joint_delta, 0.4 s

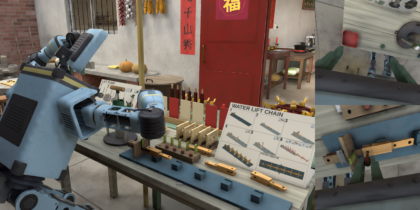R joints 136 87 -97 138 95 -94 50, 341 -364 112, -1 0 -100, 1 -100 0, 15. L joints 160 54 -83 109 -55 116 -115, 389 270 368, 0 0 -100, 0 -100 0, 110. Torso joints 323. Base. Camera -575 -1212 648, 73 62 -29, 65 -76 -2

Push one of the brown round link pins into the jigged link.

R482501490497479518495485 B500500500
